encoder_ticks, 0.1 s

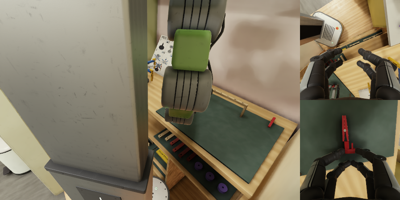R joints -1 -34 55 86 129 136 2, 387 -193 35, 1 0 -100, -61 79 0, 23, tips 18 -19 146, 18 20 146, -18 9 146, -18 -4 147. L joints -3 -60 87 91 114 158 -40, 337 171 157, 2 -5 -100, 91 41 0, 39, tips 18 27 147, 18 -27 146, -18 -27 147, -18 27 146. Torso joints 748. Base. Camera -315 -180 558, 79 17 -60, 21 -98 0
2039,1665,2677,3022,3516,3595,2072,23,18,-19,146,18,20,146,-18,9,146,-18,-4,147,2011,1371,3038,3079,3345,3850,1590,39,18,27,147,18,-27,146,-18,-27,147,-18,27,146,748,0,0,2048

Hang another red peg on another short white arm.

2040,1661,2720,2987,3507,3606,1924,8,18,-17,146,18,17,146,-18,5,145,-18,0,145,2011,1371,3038,3079,3345,3850,1590,39,18,28,146,18,-27,146,-18,-27,147,-18,27,146,748,0,0,2048
